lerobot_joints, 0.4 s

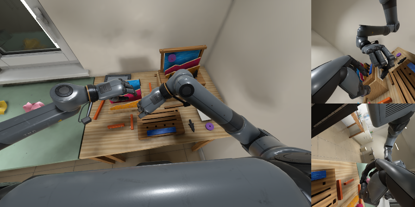R joints 18 37 -33 135 81 -73 -72, 376 31 186, 28 45 -85, -64 74 18, 0, tips 16 35 107, 25 56 109, 6 45 64, -14 42 57. L joints 7 82 -34 129 -40 18 88, 428 84 238, 36 -45 -82, -18 83 -53, 16, tips 17 -23 124, 25 -67 124, 6 -44 75, -13 -40 67. Torso joints 640. Base. Head -4 57. Camera 120 -5 641, 54 -4 -84, -8 -100 0
{"right_j1.pos": 18.1, "right_j2.pos": 37.5, "right_j3.pos": -32.9, "right_j4.pos": 134.7, "right_j5.pos": 81.1, "right_j6.pos": -73.2, "right_j7.pos": -72.2, "right_grip.pos": 0, "right_thumb_x.pos": 16.3, "right_thumb_y.pos": 35.1, "right_thumb_z.pos": 107.2, "right_index_x.pos": 24.7, "right_index_y.pos": 55.7, "right_index_z.pos": 109.0, "right_middle_x.pos": 5.6, "right_middle_y.pos": 45.0, "right_middle_z.pos": 63.7, "right_ring_x.pos": -13.5, "right_ring_y.pos": 42.5, "right_ring_z.pos": 56.8, "left_j1.pos": 7.1, "left_j2.pos": 81.5, "left_j3.pos": -33.8, "left_j4.pos": 128.6, "left_j5.pos": -40.4, "left_j6.pos": 18.1, "left_j7.pos": 87.7, "left_grip.pos": 17, "left_thumb_x.pos": 17.1, "left_thumb_y.pos": -22.6, "left_thumb_z.pos": 123.8, "left_index_x.pos": 25.3, "left_index_y.pos": -66.6, "left_index_z.pos": 124.4, "left_middle_x.pos": 5.6, "left_middle_y.pos": -43.6, "left_middle_z.pos": 74.9, "left_ring_x.pos": -13.1, "left_ring_y.pos": -40.5, "left_ring_z.pos": 67.0, "t1.pos": 640.4, "forward.pos": 0.0, "left.pos": 0.0, "turn_left.pos": 0.0, "pan.pos": -4.3, "tilt.pos": 57.5}

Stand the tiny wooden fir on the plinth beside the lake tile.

{"right_j1.pos": 12.4, "right_j2.pos": 41.3, "right_j3.pos": -14.2, "right_j4.pos": 125.7, "right_j5.pos": 105.9, "right_j6.pos": -80.0, "right_j7.pos": -102.5, "right_grip.pos": 0, "right_thumb_x.pos": 18.0, "right_thumb_y.pos": 44.0, "right_thumb_z.pos": 103.2, "right_index_x.pos": 23.7, "right_index_y.pos": 46.9, "right_index_z.pos": 104.0, "right_middle_x.pos": 5.6, "right_middle_y.pos": 45.1, "right_middle_z.pos": 63.7, "right_ring_x.pos": -13.4, "right_ring_y.pos": 42.3, "right_ring_z.pos": 56.9, "left_j1.pos": 14.5, "left_j2.pos": 69.7, "left_j3.pos": -41.4, "left_j4.pos": 125.3, "left_j5.pos": -39.5, "left_j6.pos": 17.4, "left_j7.pos": 89.3, "left_grip.pos": 5, "left_thumb_x.pos": 18.1, "left_thumb_y.pos": -33.4, "left_thumb_z.pos": 122.1, "left_index_x.pos": 24.9, "left_index_y.pos": -57.3, "left_index_z.pos": 122.7, "left_middle_x.pos": 5.6, "left_middle_y.pos": -43.8, "left_middle_z.pos": 71.9, "left_ring_x.pos": -13.1, "left_ring_y.pos": -40.3, "left_ring_z.pos": 63.9, "t1.pos": 640.5, "forward.pos": 0.0, "left.pos": 0.0, "turn_left.pos": 0.0, "pan.pos": -4.3, "tilt.pos": 57.5}
